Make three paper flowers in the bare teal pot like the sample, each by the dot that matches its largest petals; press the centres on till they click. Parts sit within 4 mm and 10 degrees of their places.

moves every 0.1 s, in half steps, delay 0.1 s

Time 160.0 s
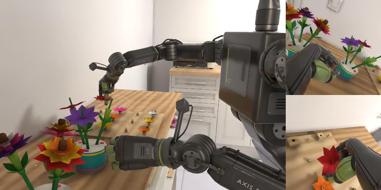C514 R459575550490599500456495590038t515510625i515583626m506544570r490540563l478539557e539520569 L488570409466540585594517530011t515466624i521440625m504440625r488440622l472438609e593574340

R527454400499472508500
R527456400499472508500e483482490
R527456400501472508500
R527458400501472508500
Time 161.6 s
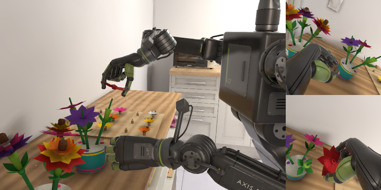C514 R479544462468594486409473531038t515510625i515583626m506544570r490540563l478539557e513508538 L488570409466540585594517530011t515466624i521440625m504440625r488440622l472438609e593574340

R504508462500488504500
R500514478500490502500
R499508492
hold
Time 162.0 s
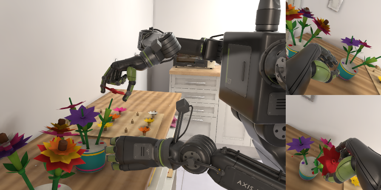C514 R479545452466593483407470521038t515510625i515583626m506544570r490540563l478539557e511509531 L488570409466540585594517530011t515466624i521440625m504440625r488440622l472438609e593574340

hold
R504498502
hold
R504498504
R503500506
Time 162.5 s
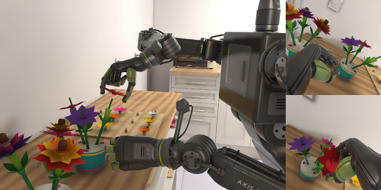C514 R479546451466593483407470521038t515510625i515583626m506544570r490540563l478539557e510509531 L488570409466540585594517530011t515466624i521440625m504440625r488440622l472438609e593574340

hold
hold
hold
R498502500498500498500
R496508498498500496500
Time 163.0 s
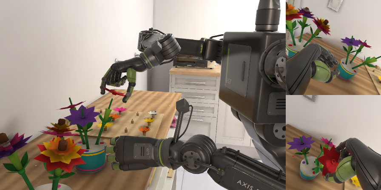C514 R479546452467593483407470521038t515510625i515583626m506544570r490540563l478539557e511509531 L488570409466540585594517530011t515466624i521440625m504440625r488440622l472438609e593574340

R496508498
R500506500
R500506500
R500506500
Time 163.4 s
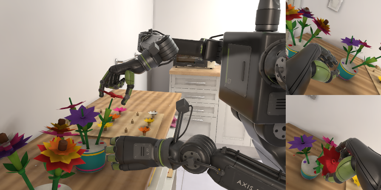C514 R478548451468593482406472521038t515510625i515583626m506544570r490540563l478539557e510510531 L488570409466540585594517530011t515466624i521440625m504440625r488440622l472438609e593574340

R498510500
R496514500
R494520497
R492524497
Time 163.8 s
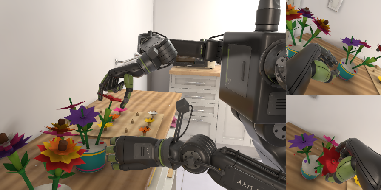C514 R477551450468593482406472521038t515510625i515583626m506544570r490540563l478539557e510512530 L488570409466540585594517530011t515466624i521440625m504440625r488440622l472438609e593574340

R492522497
R496516500
R500508500
hold
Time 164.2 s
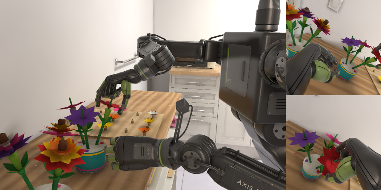C514 R476555450468593482406472521038t515510625i515583626m506544570r490540563l478539557e510514530 L488570409466540585594517530011t515466624i521440625m504440625r488440622l472438609e593574340

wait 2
Rt500501500i500499500
Rt500499500i500499500
Rt500498500i500502500
Rt500496500i500505500
Rt500489500i500513500m500500501r500500501l500500501
Rt500491500i500510500m500500502r500500502l500500502
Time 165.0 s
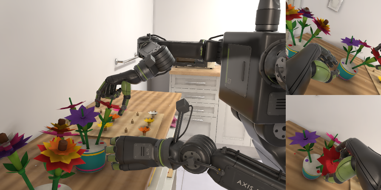C514 R476556450468593482406472521041t515508625i515585626m506544570r490540563l478539557e510515529 L488570409466540585594517530011t515466624i521440625m504440625r488440622l472438609e593574340

Rm500500503
Rr500500502
R504490504l501500501
R509474507m500500501
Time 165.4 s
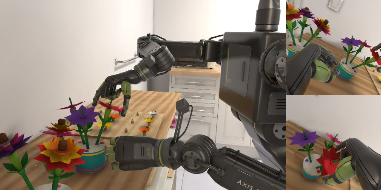C514 R476556450468593482406472521055t515499625i515595626m506544573r490540565l478539559e510515529 L488570409466540585594517530011t515466624i521440625m504440625r488440622l472438609e593574340

R516456516500498500500
R523440527500496498500
R518450552502496496500
R507482583507492495500
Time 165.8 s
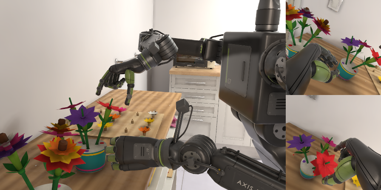C514 R479546454469593482406473519055t515499625i515595626m506544574r490540566l479539559e511510533 L488570409466540585594517530011t515466624i521440625m504440625r488440622l472438609e593574340

R496510602507490493500
R492522608507490491500
R492528604507490491500
R491530602507488491500
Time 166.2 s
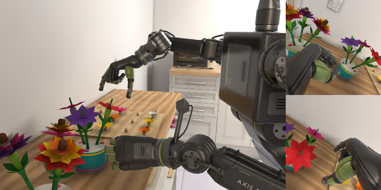C514 R478548475476596485403477512055t515499625i515595626m506544574r490540566l479539559e523510553 L488570409466540585594517530011t515466624i521440625m504440625r488440622l472438609e593574340

R491534600507488491500
R489536599505490491500
R489538599505490493500
R489540597507490493500
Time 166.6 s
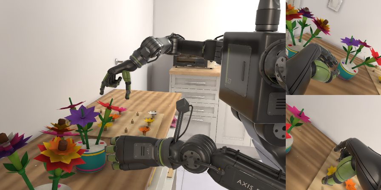C514 R476556497484598488401484503055t515499625i515595626m506544574r490540566l479539559e540514570 L488570409466540585594517530011t515466624i521440625m504440625r488440622l472438609e593574340

R489540595507490493500
R489542595507490493500
R489544593507488491500
R492548592507488491500
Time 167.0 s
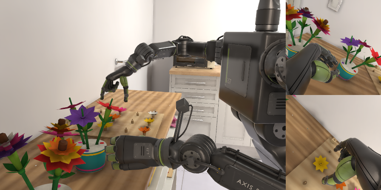C514 R473566518490599492401490494055t515499625i515595626m506544574r490540566l479539559e555517578 L488570409466540585594517530011t515466624i521440625m504440625r488440622l472438609e593574340

R490550587507490493500
R491552583507490493500
R492550572507490495500
R496546552506492497500
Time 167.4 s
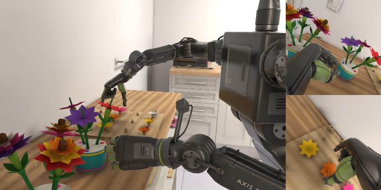C514 R471577537497600497401497486055t515499625i515595626m506544574r490540566l479539559e562519580 L488570409466541585594517530011t515466624i521440625m504440625r488440622l472438609e593574340

R498538532504496496500
R500528516502498496500e490498499
R502518504502498498500
hold
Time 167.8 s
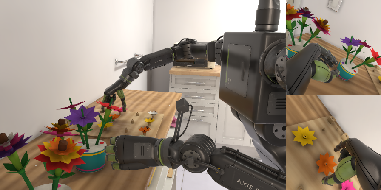C514 R470586544500600499402500482055t515499625i515595626m506544574r490540566l479539559e561519580 L488570409466541585594517530011t515466624i521440625m504440625r488440622l472438609e593574340

hold
hold
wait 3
R500496496
hold
